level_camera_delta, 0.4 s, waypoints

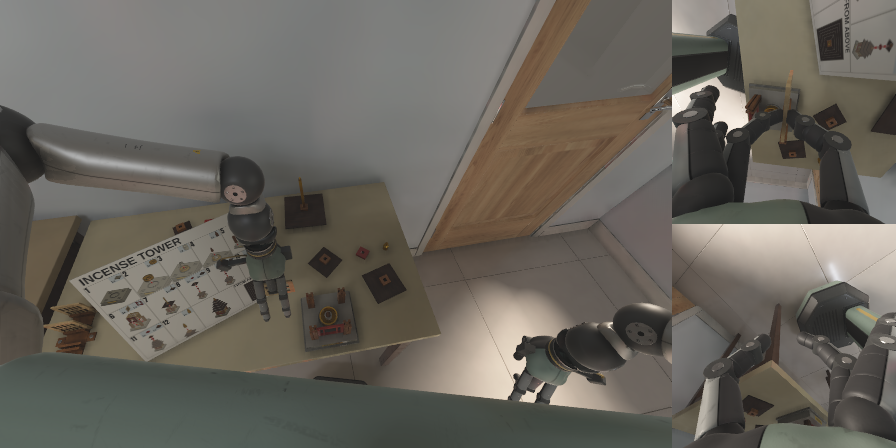R 437 736 97, -1 100 0, -37 0 -93, 30, tips 0 -25 145, 23 101 131, 0 23 146, -23 100 131. L -145 620 261, 1 100 -8, -17 8 98, 0, tips 0 10 144, 23 -78 145, 0 -6 146, -23 -78 145. Base. Camera 849, 0 82 57, 100 0 0

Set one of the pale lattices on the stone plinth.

R501501500500500500501t500500500i500502498m500500500r500503497 L614523519500500499501t500481490i500500500m500529482r500499500 B500500500
